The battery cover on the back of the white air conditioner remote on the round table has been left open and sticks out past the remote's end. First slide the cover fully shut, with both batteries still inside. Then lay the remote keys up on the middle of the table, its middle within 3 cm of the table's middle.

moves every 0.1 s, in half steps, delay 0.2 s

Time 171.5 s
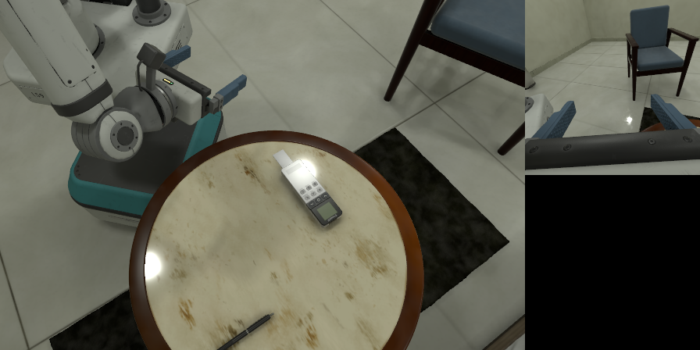C563 R475617362553530579582503443110e417520358

hold
R505504497499504502500
R514512496500512506500
R524520491501520511500
R531526487500526515500
R537532484498530518500
R538534485500534519500
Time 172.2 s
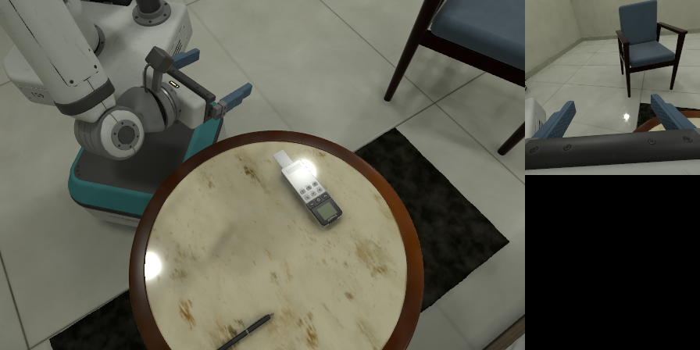C563 R479620361560533573575508435110e417520358

R539534483500534519500
R540534481500534519500
R538534481500534519500
R536534480500534521496
R535534482498534520500
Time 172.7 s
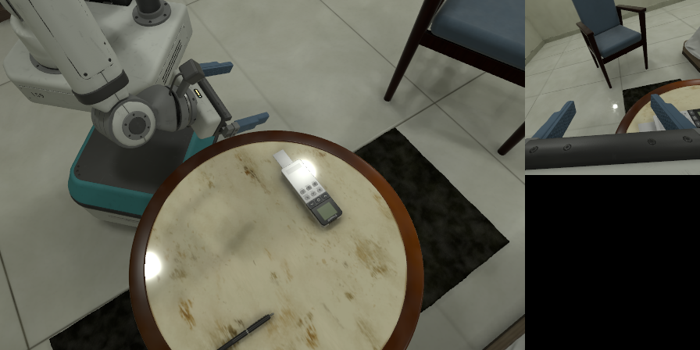C563 R490630356573546550547520414110e421520361

R535534482498534518495
R531534481500534519500
R532534479500534519496
R531532481500532519500
R529532480500532521496
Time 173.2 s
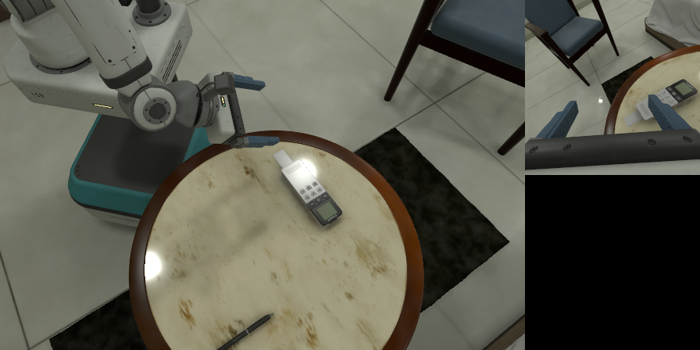C563 R499638351576558529517526405099e425520364

R528532479500534521500
R528530479500534519496
R528530479500534519500
R525530481500532521497
R523530482500532521500
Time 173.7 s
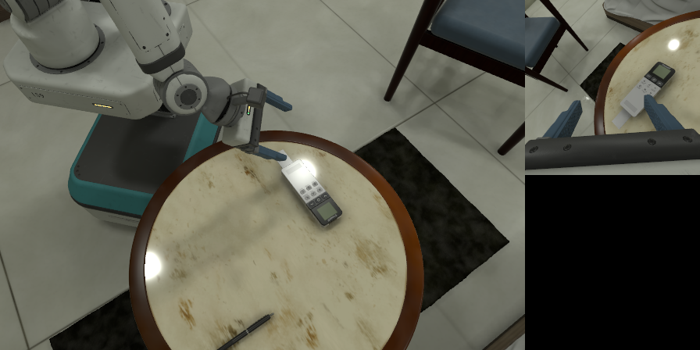C563 R507648345568573505479526406091e434522369

R521530481500534521500
R521528481500534521500
R521528481500532521496
R519528481498532520500
R514528481498532520500
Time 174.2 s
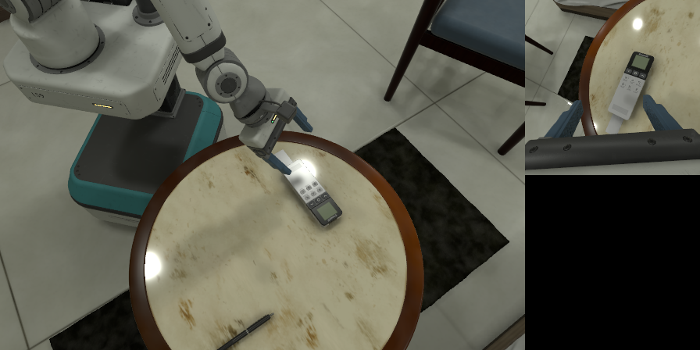C563 R513656340551585487447519418084e442526373

R512528483498532520500
R510528482498532518500
R509524484497530516500
R504520487496526513500
R502516492496520511500
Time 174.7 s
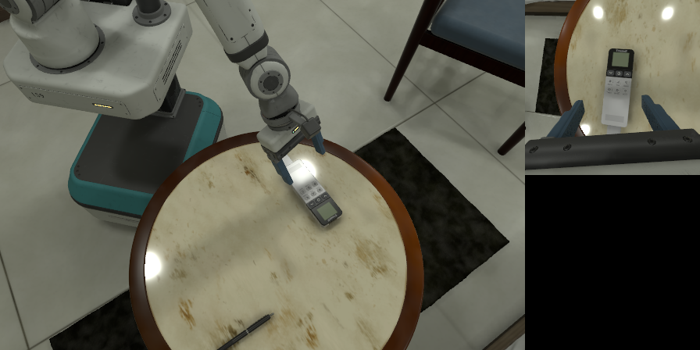C563 R516663336532591474424508435084e450532374

R502512494497514510500
R499508496498508506500
hold
hold
R502502501500500500497
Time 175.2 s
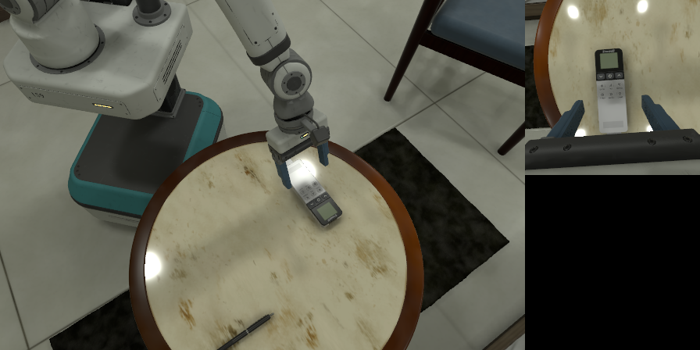C563 R517667334520593468415500447084e455537375

R507514492
R510528482500502500495
R513542479
R516546478
R512544481
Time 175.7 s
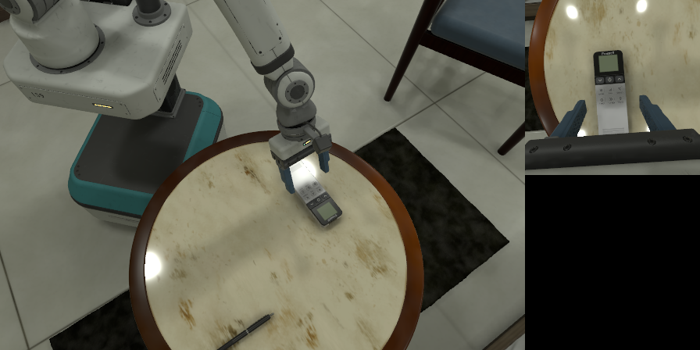C563 R519672331519593468415500447077e458542373

R507534485
R504522493
R503514497500500500497
hold
R501500498
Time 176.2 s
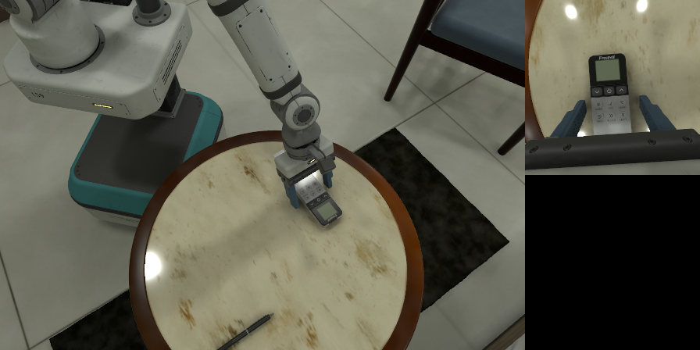C563 R520681328519593468415500447077e462548370

R500498500501500498460
R500500500
R500500500500500500500
hold
hold
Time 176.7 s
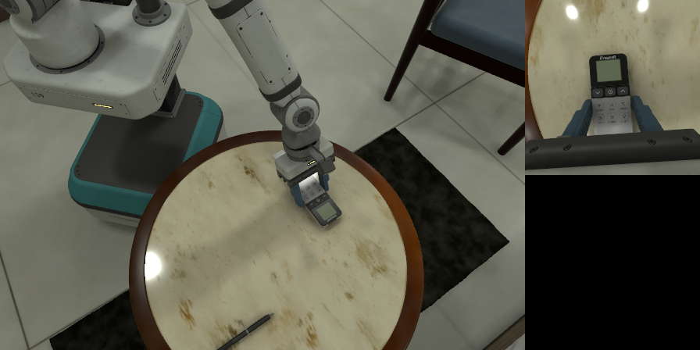C563 R521681328520593468415500447054e462549369

hold
hold
hold
R501478498494504500500
R502454494485508501500
R504438489475510500500
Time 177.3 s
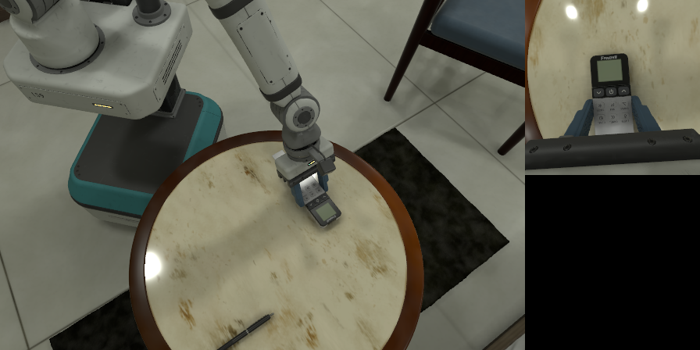C563 R521681328520593468415500447053e462549369

R504436482469512498500
R507438479466514495500
R507444477464514493500
R507452479465512491500
R505456478465510491500
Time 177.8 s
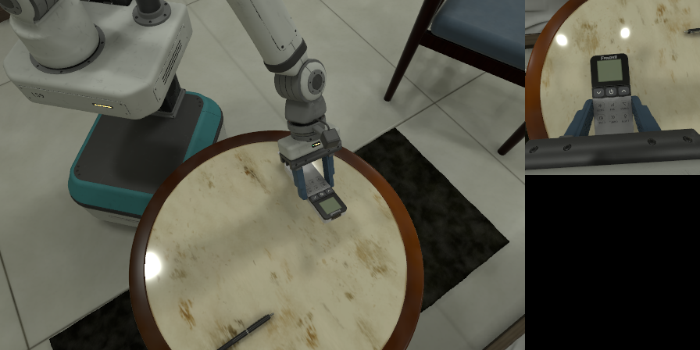C563 R522666324517583446410490457053e461542377

R503460478464510488500
R500466479464510488500
R500468481464508488500
R500470481464508487500
R498472480464506487500
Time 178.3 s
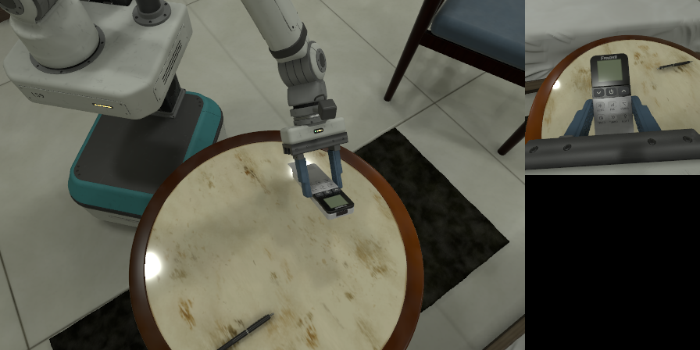C563 R523655318517559421405487470053e463543381

R495476482464506487500
R495480484464506487500
R492484485464506487500
R492486485465504485500
R492490487465504485500
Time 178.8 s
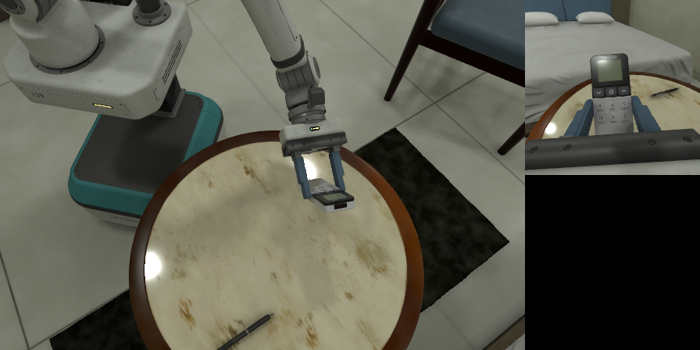C563 R522648314517528406402491480053e468550382

R491496489470504488500
R492498491476502490500
R492498493482502492500
R495500496487502494500
R497498497492500498500
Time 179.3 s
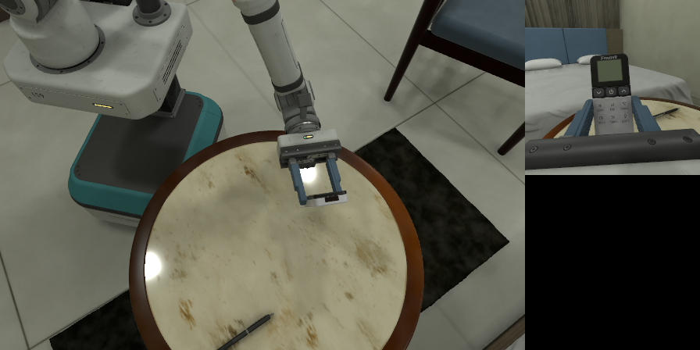C563 R520646310515496401401499485053e474563379

hold
hold
hold
R501510504
R500522506
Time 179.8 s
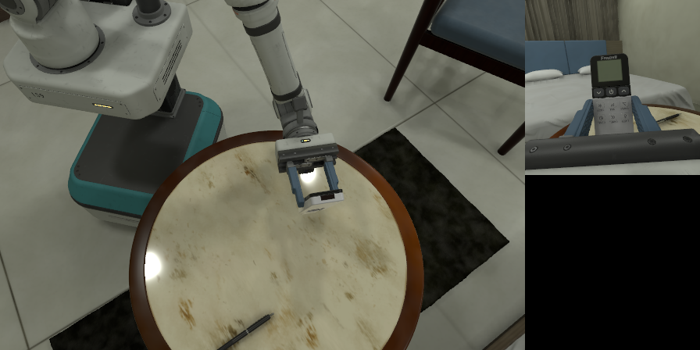C563 R519646310515491401401500485053e475565379

R499534510
R496538511
R498540514
R498538512
R499530508
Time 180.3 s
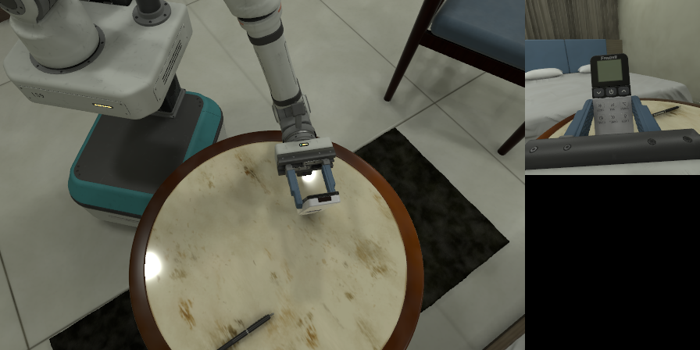C563 R519653312515491401401500485053e477570380

R498524506
R498518506
R499514504
R499510504
R499508504
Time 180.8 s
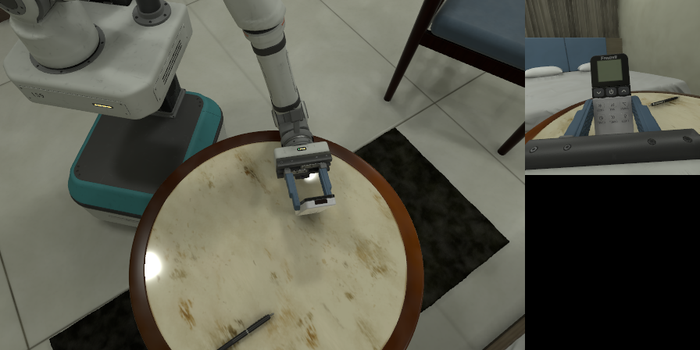C563 R518661314515491401401500485053e480577381

hold
hold
R500496500510502503500
R501484498517502505500
R497472495523502505500
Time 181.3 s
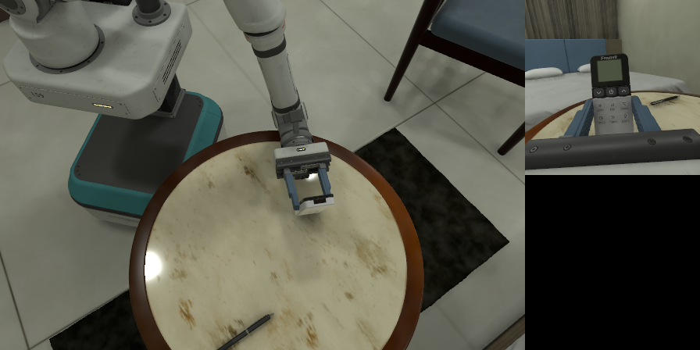C563 R518661314514493401401500486053e480577381

R494470492529504507500
R492478487533504508500
R488488484533504508500
R485498481534502511500
R486504479534502511500
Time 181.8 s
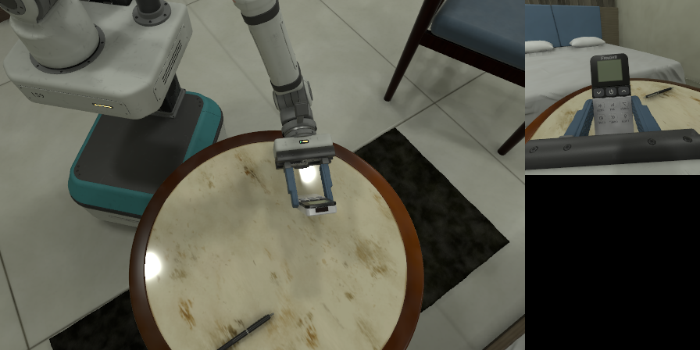C563 R516655312511520403401496488053e473559380

R484510478535502509500
R481516479536502507500
R480518479535502509500
R480520479535500509500
R478524478536500507500
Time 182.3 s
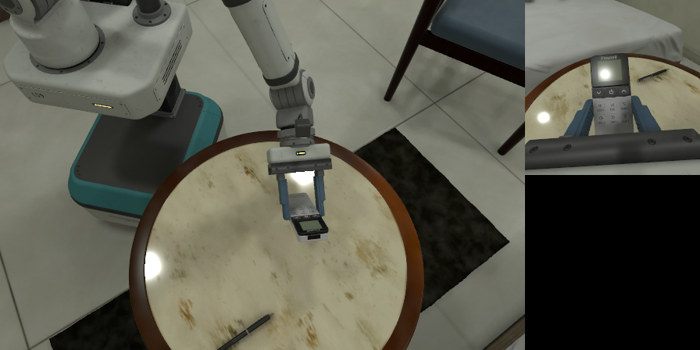C563 R512658307507548413401492488053e466550376

R473526479536500505500
R473528481536498505500
R472530483537496503500
R471536485535496503500
R471538485535496501500
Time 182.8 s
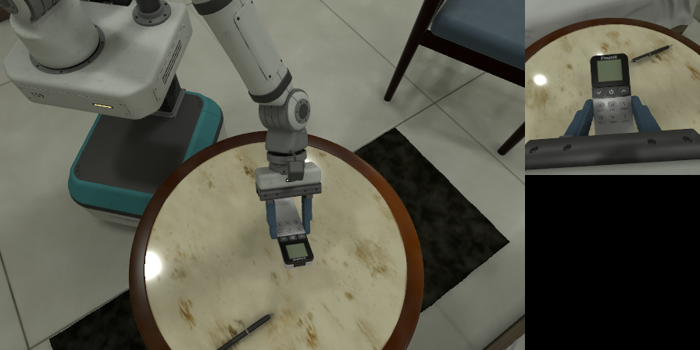C563 R505666300504577436402491483053e457544365

R474540490532494498500
R479538493528494497500
R486534498522494497500
R494528500516496497500
R497522501509498499500
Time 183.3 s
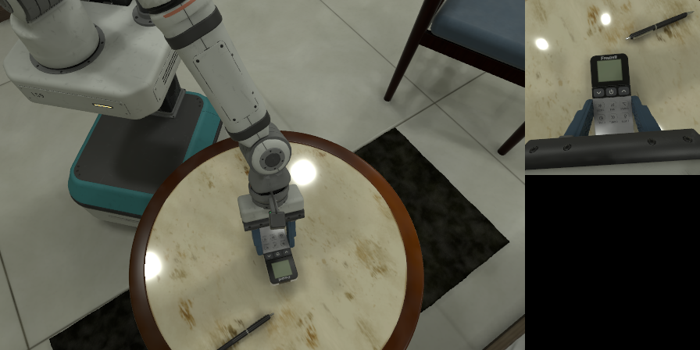C563 R499677298508591460403498477053e452547355

R499518502
R500512500
R500508500
hold
R497502501500500500500
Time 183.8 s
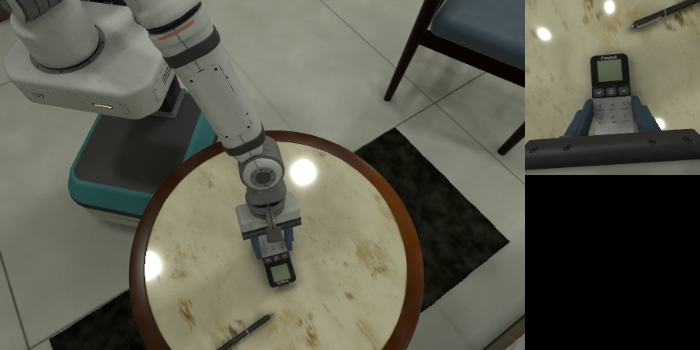C563 R499681298509593464403500476053e452550353

hold
hold
R500502500500500500515
hold
hold
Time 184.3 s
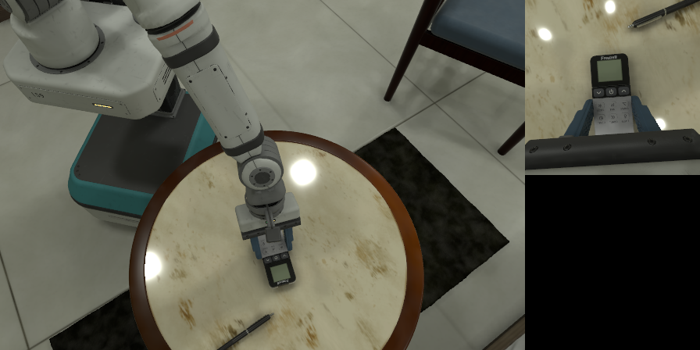C563 R499681298509593464403500476053e452550353

hold
R500498500500500500514
R498482506500498500500
R497462510498498499518
R497440516497498497500
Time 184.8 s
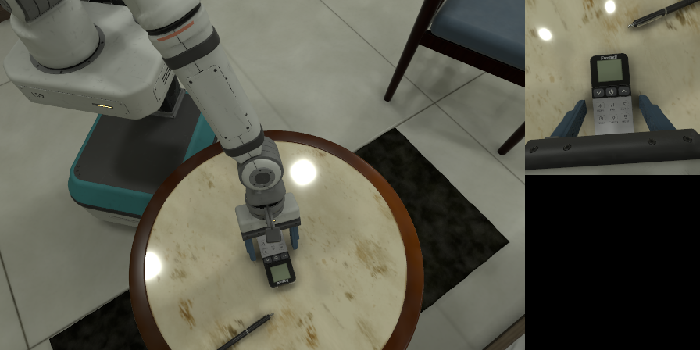C563 R499680298510593464403500475082e452549353

R498426520496498494517
R495418523496498494500
R495420523496496494507
R495430522496496494500
R496442518497498495500
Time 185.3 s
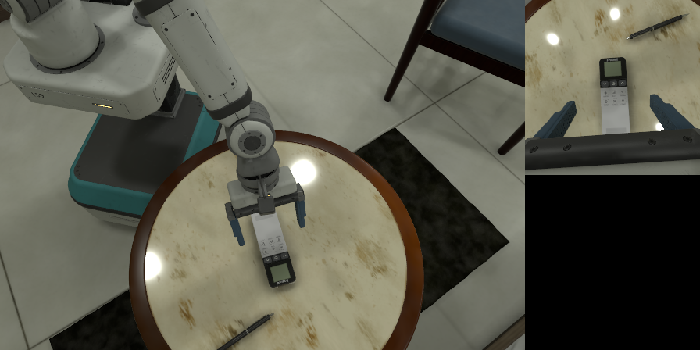C563 R498663303514591461404503473110e446537360

R498456512499500497500
R498470508499500497500
R498484506
hold
hold
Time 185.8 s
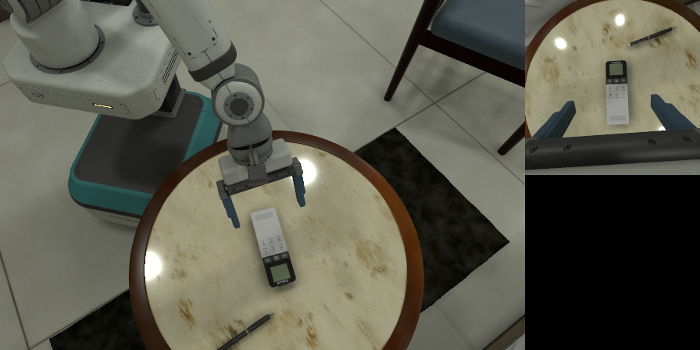C563 R497650307518589459404506472110e439527367

hold
hold
hold
hold
hold
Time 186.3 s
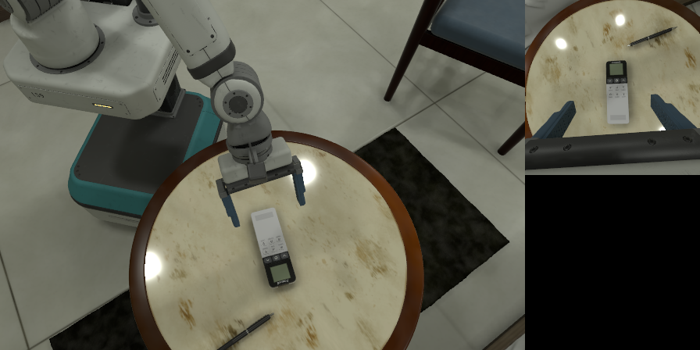C563 R497650307518589459404506472110e438526367

hold
hold
hold
hold
hold
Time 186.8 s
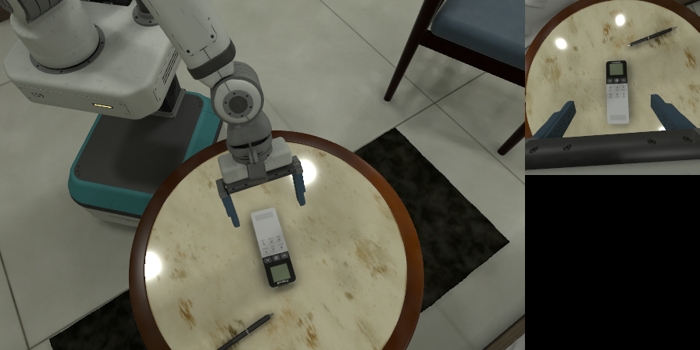C563 R497650307518589459404506472110e438526367

done
